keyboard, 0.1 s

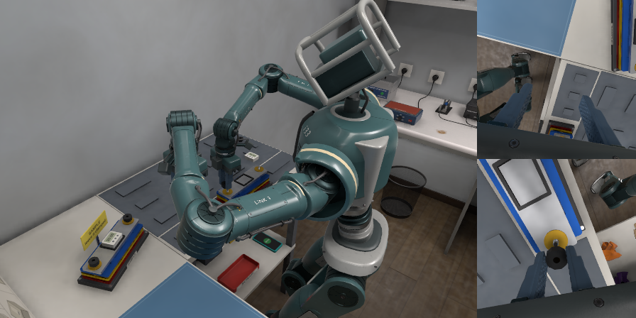R -33 745 1018, 0 100 0, 62 0 -79, 26. L -125 599 766, 0 100 0, -79 0 61, 63. Base. Camera 849, 1 54 84, 100 -2 0

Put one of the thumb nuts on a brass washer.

R> x8
